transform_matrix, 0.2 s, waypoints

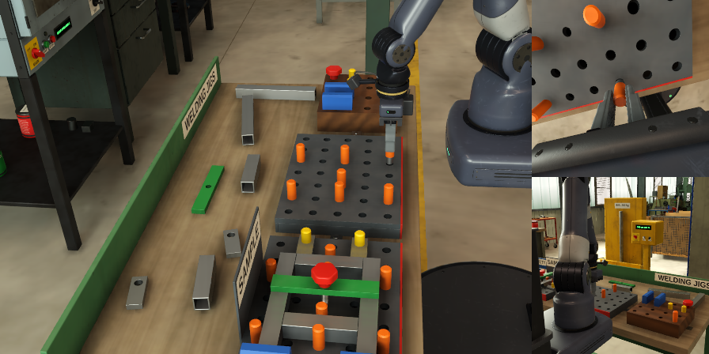R 306 127 89, -1 0 -100, -1 -100 0, 18. Base. Camera 315 1428 842, 17 -82 -54, -98 -17 -6
matrix: 1.000 -0.009 -0.008 0.306 -0.009 -1.000 -0.002 0.127 -0.008 0.002 -1.000 0.089; gripper: 0.018
base: 0.000 0.000 0.000

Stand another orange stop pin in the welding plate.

matrix: 1.000 -0.009 -0.010 0.306 -0.009 -1.000 0.000 0.127 -0.010 0.000 -1.000 0.069; gripper: 0.009
base: 0.000 0.000 -0.001
